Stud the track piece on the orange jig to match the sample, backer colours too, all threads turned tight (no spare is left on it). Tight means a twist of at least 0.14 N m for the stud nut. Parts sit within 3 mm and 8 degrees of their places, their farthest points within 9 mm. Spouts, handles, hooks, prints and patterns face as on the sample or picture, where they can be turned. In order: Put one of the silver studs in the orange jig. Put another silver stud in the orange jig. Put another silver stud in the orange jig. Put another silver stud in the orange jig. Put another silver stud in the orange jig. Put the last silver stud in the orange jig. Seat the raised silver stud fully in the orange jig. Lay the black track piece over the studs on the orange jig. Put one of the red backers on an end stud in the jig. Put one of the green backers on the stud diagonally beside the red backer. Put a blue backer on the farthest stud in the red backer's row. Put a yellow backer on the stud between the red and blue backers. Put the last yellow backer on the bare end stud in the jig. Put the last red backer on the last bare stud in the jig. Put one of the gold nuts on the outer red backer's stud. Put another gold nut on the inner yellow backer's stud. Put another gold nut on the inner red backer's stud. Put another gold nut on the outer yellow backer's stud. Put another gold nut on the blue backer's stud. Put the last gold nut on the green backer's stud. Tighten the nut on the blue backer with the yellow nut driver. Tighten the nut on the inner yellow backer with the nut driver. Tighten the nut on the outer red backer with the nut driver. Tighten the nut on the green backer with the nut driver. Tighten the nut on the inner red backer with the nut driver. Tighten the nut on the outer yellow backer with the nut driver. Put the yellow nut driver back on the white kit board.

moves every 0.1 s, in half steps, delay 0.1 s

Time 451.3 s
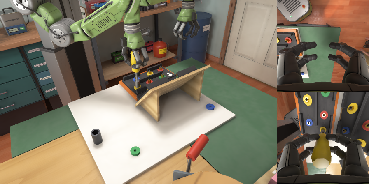C536 R486595426501600500552500414014t519485630i518515631m482514630r482484631e416560443 L552593489500600500586500551030t518523631i518477631m482478630r482523631e481542519

R497498500500524500500
Ri500483488
Rm501485491r501517490
hold
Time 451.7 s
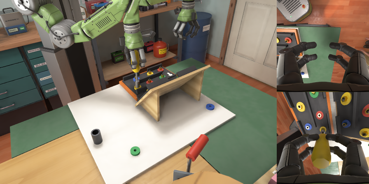C536 R486595426501600500532500405014t519484630i518515631m482513630r482484631e416561443 L552593489500600500586500551030t518523631i518477631m482478630r482523631e481542519

Rt499507496i500487492m500488494r500513493
R498498501t500502499i500495498m500496498r500505498
R498496501500498500500t500499500i500501500m500501500r500499500
R498496501500496500500t500499500
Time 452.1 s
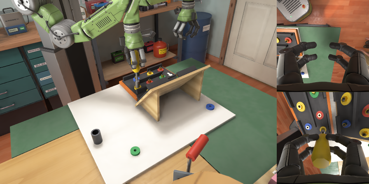C536 R486595426500600500532500405015t519484631i518515631m482514631r482484631e416560443 L552593489500600500586500551030t518523631i518477631m482478630r482523631e481542519

R498498501500492500500t500498500i500503500m500502500r500498500
R498498501498482501500t500497500i500503500m500503500r500497500
R497498500498470501500t500495500i500506500m500506500r500495500
R496500501500446500500m500506500r500497500
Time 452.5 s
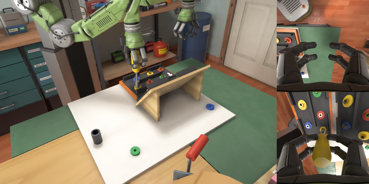C536 R486595426500600500542500409020t519481631i518518631m482516631r482481631e416560443 L552593489500600500586500551030t518523631i518477631m482478630r482523631e481542519

R497500503500424500500t499498500m500504500
R498500501500406500500i500501499
R497500500500394500500
R497498500500388500500
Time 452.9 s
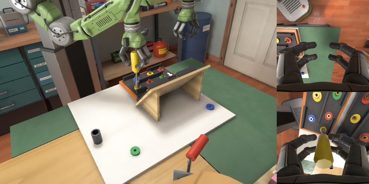C536 R486595427500600500585500447027t518478631i518521631m482521631r482479631e415558443 L552593489500600500586500551030t518523631i518477631m482478630r482523631e481542519

R497498500500388500500
R498498501500388500500
R498500501500388500500
R498500501500388500500
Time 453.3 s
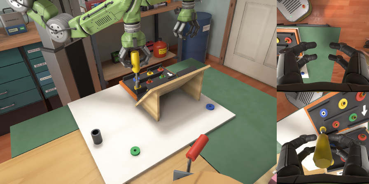C536 R486595427500600499597500525027t518478631i518521630m482521631r482479631e414554443 L552593489500600500586500551030t518523631i518477631m482478630r482523631e481542519

R497498500501388502500
R497498500501388502500
R497500500500388500500
R498500501502388499500
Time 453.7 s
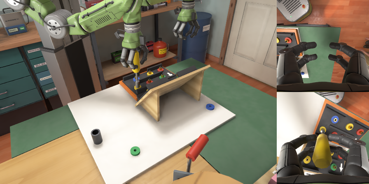C536 R486595426499600500548501588027t518478631i518521630m482521631r482479631e414551443 L552593489500600500586500551030t518523631i518477631m482478630r482523631e481542519

R498498501500388500500
R498498501500388500500
R498500501500388500500
R497500500500388500500
